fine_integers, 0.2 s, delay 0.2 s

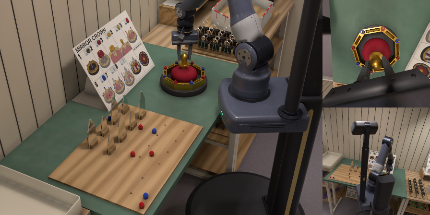R 292 -276 143, 0 0 -100, 100 3 0, 34. Base. Camera 455 1448 1119, -3 -81 -59, -100 4 -1
29188,-27586,14280,-21815,-22527,-1,3444,0,0,0

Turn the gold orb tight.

29281,-27620,14256,-29434,-10828,-37,3096,1,7,1
